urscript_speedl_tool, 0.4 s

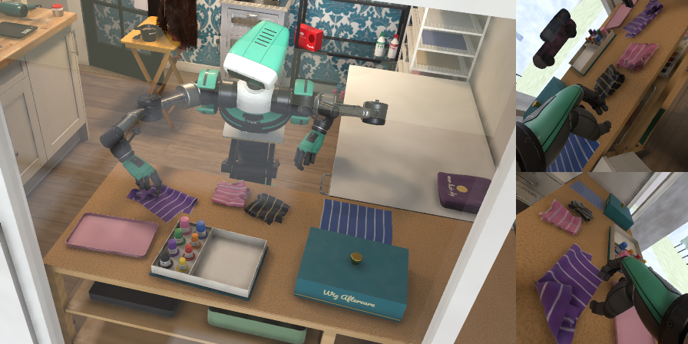R -310 1114 1388, 9 100 -2, 89 -9 -44, 50, tips 15 14 124, 23 80 125, 7 79 125, -10 40 66, -22 39 59. L 242 1073 1532, 0 100 0, 60 0 80, 19, tips 15 -30 124, 23 -63 125, 6 -64 125, -10 -40 66, -21 -39 59. Base. Camera 1993, 4 59 81, 100 -7 0

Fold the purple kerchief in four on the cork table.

speedl(in_tool([-0.023, 0.086, 0.019, 0.18, 0.00, 0.13]), a=5) # right
rq_move(121) # right
set_thumb([0.000, 0.000, 0.000]) # right
set_index([0.000, 0.000, 0.000]) # right
set_middle([0.000, 0.000, 0.000]) # right
set_ring([0.000, 0.000, 0.000]) # right
set_little([0.000, 0.000, 0.000]) # right
speedl(in_tool([0.000, 0.000, 0.000, 0.00, 0.00, 0.00]), a=5) # left
rq_move(205) # left
set_thumb([0.000, 0.000, 0.000]) # left
set_index([0.000, 0.000, 0.000]) # left
set_middle([0.000, 0.000, 0.000]) # left
set_ring([0.000, 0.000, 0.000]) # left
set_little([0.000, 0.000, 0.000]) # left
set_base([0.000, 0.000, 0.000])
